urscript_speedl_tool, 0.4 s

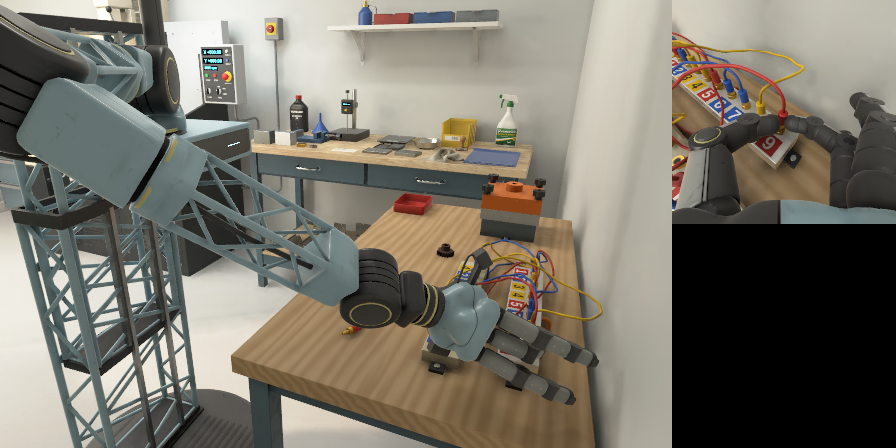R 295 401 587, 90 40 17, 20 -3 -98, 5, tips 0 -17 157, 30 94 176, 0 11 162, -30 94 176. Base. Camera 1350, 0 35 94, 100 0 0

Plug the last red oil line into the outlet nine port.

speedl(in_tool([-0.016, 0.000, 0.007, 0.00, 0.00, 0.00]), a=5)
rq_move(255)
set_thumb([0.000, 0.003, -0.002])
set_index([0.000, 0.000, 0.000])
set_middle([0.000, -0.004, -0.002])
set_ring([0.000, 0.000, 0.000])
set_base([0.000, 0.000, 0.000])
